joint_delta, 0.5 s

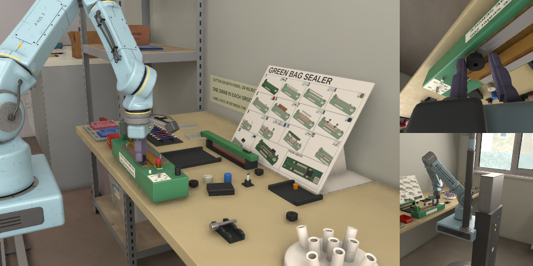R joints -40 42 -66 140 52 49 124, 381 -61 79, 0 0 -100, 56 83 0, 29. Torso joints 457. Base. Camera 79 -977 417, 44 85 -28, 89 -46 0

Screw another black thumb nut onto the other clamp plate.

R540474499449412518456502 B500500500
